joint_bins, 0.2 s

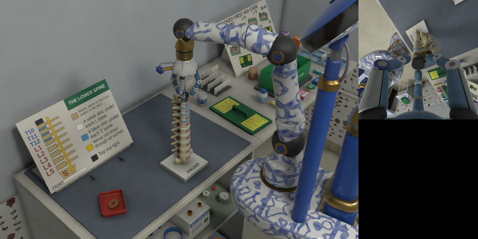R joints 6 6 14 90 -1 85 78, 451 45 1168, -1 0 -100, 34 -94 0, 37, tips 0 -27 147, 23 13 147, -23 13 147. Torso joints 521. Base. Camera -268 1214 2102, 43 -67 -61, -85 -53 -1

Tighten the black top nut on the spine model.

139 128 141 128 126 128 50 67 128 128 128 128 128 128 128 128 128 127 128 128 128
